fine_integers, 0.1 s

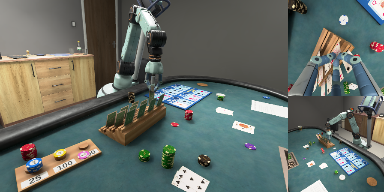R 370 -220 902, -1 0 -100, 100 0 -1, 1, tips 0 -8 147, 7 5 146, -7 5 146. Base. Camera 774 -858 1148, -55 76 -35, 80 60 5
37011,-22022,90207,-22120,-22199,70,82,0,-832,14709,705,470,14637,-700,471,14634,0,0,0

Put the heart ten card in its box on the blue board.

37793,-18133,92308,-22005,-21891,414,0,0,-455,14547,329,168,14486,-320,168,14481,-7,-4,1
